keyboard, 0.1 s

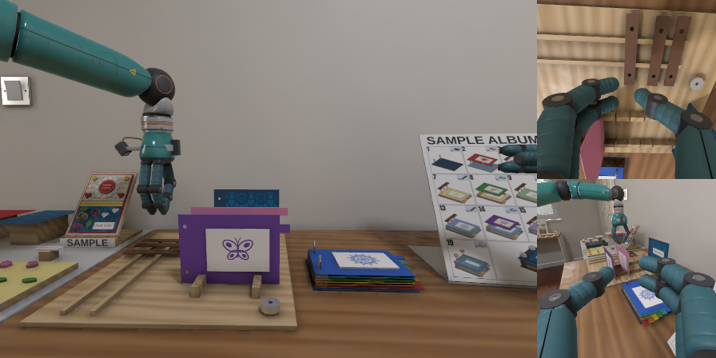R 325 0 339, -92 -1 39, 39 0 92, 26, tips 0 -22 146, 12 21 147, -12 21 147. L -218 95 532, 1 100 1, 3 -1 100, 16, tips 0 17 144, 12 -16 145, -12 -16 145. Base. Head 36 4. Camera 213, 0 8 100, 100 0 0

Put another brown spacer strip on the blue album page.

L> a8 f16 w2 z8
